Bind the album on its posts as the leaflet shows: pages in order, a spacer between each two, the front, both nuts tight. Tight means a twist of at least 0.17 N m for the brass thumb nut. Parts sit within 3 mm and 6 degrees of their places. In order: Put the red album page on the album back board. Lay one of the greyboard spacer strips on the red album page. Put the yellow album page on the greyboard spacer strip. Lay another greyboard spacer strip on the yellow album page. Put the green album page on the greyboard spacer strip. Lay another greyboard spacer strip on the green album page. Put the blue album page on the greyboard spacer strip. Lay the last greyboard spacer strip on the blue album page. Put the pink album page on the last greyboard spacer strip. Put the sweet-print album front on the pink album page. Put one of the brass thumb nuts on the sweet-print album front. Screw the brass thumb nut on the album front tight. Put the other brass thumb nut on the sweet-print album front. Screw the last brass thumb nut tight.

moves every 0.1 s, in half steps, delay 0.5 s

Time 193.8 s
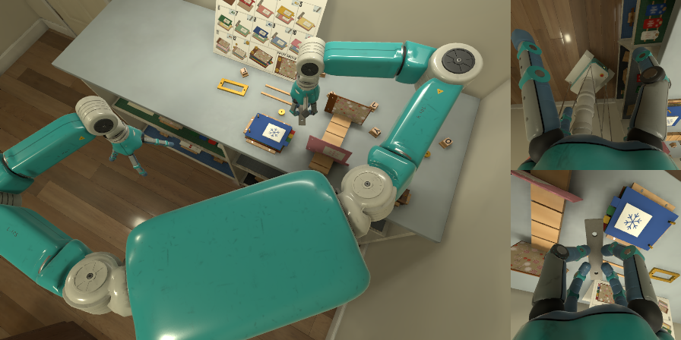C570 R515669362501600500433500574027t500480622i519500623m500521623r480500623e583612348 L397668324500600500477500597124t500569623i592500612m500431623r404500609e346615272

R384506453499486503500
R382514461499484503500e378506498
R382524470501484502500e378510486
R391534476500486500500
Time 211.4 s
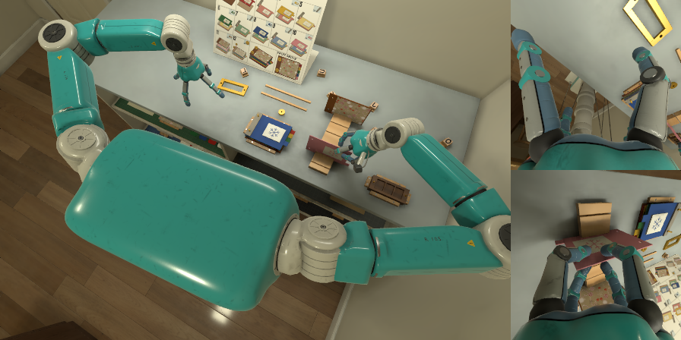C570 R555682332460589521476468592021t500483623i518500623m500518623r483500623e599618254 L436667385500600500545500589124t500569623i592500612m500431623r404500609e363614378

Rt500505500i494500500m500494500r506500500
Rt500501499i494500499m500494499r501500499
Rt500503498i495500497m500495497r505500497
Rt500507496i490500494m500490494r511500494
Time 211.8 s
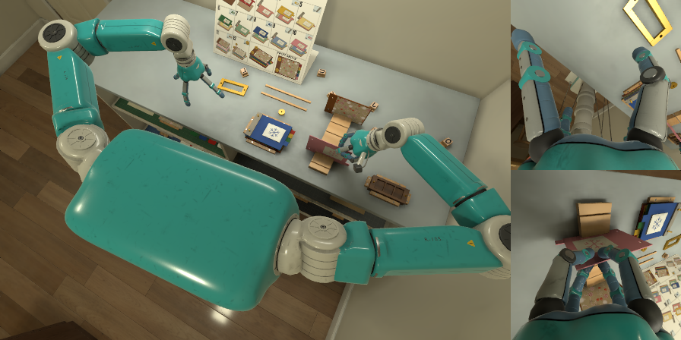C570 R555682332460589521476468592010t500489623i512500624m500512623r489500624e599618254 L436667385500600500545500589124t500569623i592500612m500432623r404500609e363614378

Rt500511494i485500490m500486491r516500491
Rt500511494i485500490m500485491r516500491
hold
hold
R499478498
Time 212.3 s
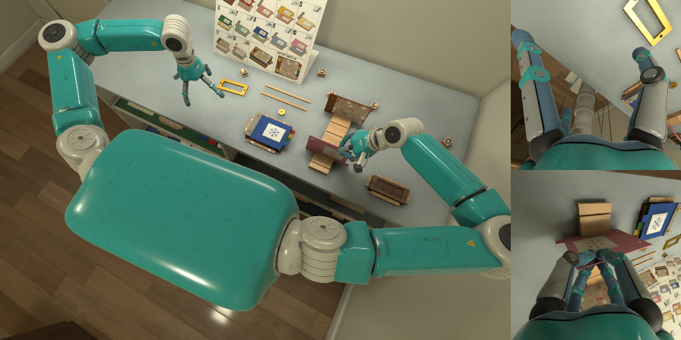C570 R555682332460589521476468592004t500491623i508500624m500509624r491500624e599618254 L436667385500600500545500589124t500569623i592500612m500432623r404500609e363614378

R498456501 L502496496502500499500
R488432507 L521490485509500495500
R473418514 L546482472517500493500
R446414527498500501500 L571474458525500487500
R424418540495500503500 L588470448530500484500
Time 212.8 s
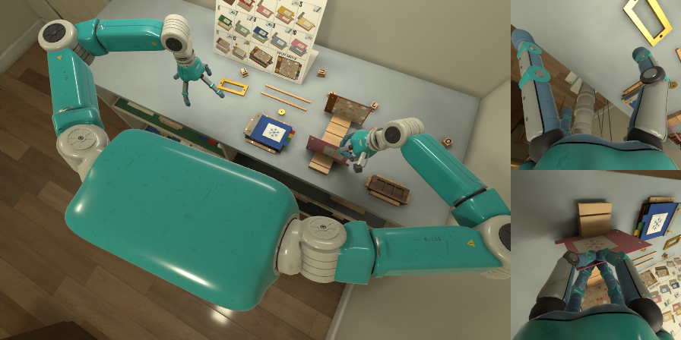C570 R555682332460589521476468592002t500493623i507500623m500508623r492500623e599618254 L436667385500600500545500589124t500569623i592500612m500431623r404500609e363614378

R413434556481500511500e485504611 L595468444534500482500
R414452567465500519500e469512639 L596468443534500482500
R425474570452498524500e456518642 L597468445534500482500
R438492567445498528500e443530631 L596468446534500482500
